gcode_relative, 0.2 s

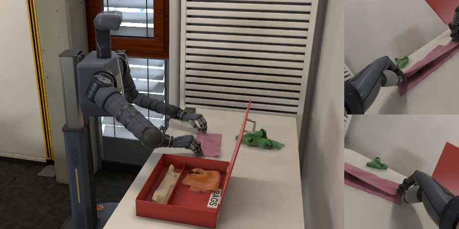R 509 -86 828, 67 16 -73, 74 -13 66, 0, tips 12 50 120, 21 51 125, 3 55 125, -13 50 122, -28 51 110. L 542 142 826, 58 -33 -74, -69 28 -67, 0, tips 15 -41 126, 17 -53 126, 3 -48 126, -13 -47 122, -28 -49 110. Base. Camera 482 -1882 1747, -5 92 -38, 100 6 0

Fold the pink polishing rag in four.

T1 G91 G1 X2.3 Y9.6 Z0.1
T2 G91 G1 X1.9 Y9.5 Z-0.1 A0.0 B0.0 C0.0 S0.6
